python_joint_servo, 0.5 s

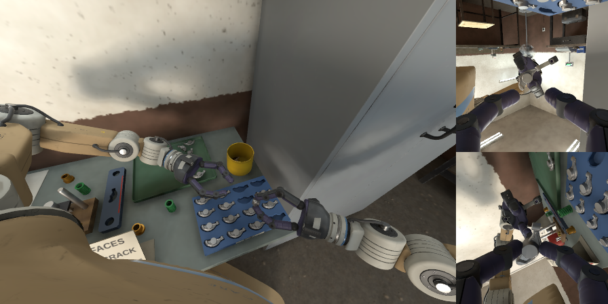R joints 77 36 -122 116 19 10 -91, 294 40 963, -1 99 -13, -47 -12 -87, 15, tips 0 -17 146, 0 15 146. L joints 69 69 -104 115 -2 40 -36, 303 138 966, 0 -99 -13, 100 0 -2, 26, tips 0 22 146, 0 -21 146. Torso joints 479. Base. Head 25 47. Camera 95 34 1348, 62 28 -73, 42 -91 0
right.servo_j([1.348, 0.621, -2.122, 2.022, 0.333, 0.174, -1.592])
right.gripper.move(0.015)
right.move_thumb(0.000, -0.017, 0.146)
right.move_index(0.000, 0.015, 0.146)
left.servo_j([1.198, 1.202, -1.819, 2.011, -0.027, 0.697, -0.635])
left.gripper.move(0.026)
left.move_thumb(0.000, 0.022, 0.146)
left.move_index(0.000, -0.021, 0.146)
torso.move(0.479)
base.move(0.000, 0.000, 0.000)
head.move(0.431, 0.820)

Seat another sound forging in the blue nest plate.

right.servo_j([1.797, 0.507, -2.160, 2.137, -0.158, -0.033, -1.188])
right.gripper.move(0.001)
right.move_thumb(0.000, -0.006, 0.142)
right.move_index(0.000, 0.000, 0.140)
left.servo_j([1.691, 1.190, -1.913, 1.865, -0.684, 0.632, -1.114])
left.gripper.move(0.027)
left.move_index(0.000, -0.021, 0.147)
head.move(0.428, 0.819)
